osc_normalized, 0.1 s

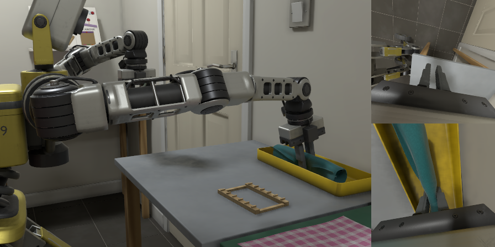R 675 -153 27, 23 1 -97, 97 1 23, 17. L 325 242 151, 0 0 -100, 100 3 0, 14. Base. Camera -8 -978 347, 37 91 -20, 93 -38 -1

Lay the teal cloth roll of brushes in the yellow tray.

[0.000, 0.000, 0.000, 0.000, 0.000, 0.000, 0.85, 0.000, 0.000, 0.000, 0.000, 0.000, 0.000, 0.75, 0.000, 0.000, 0.000]
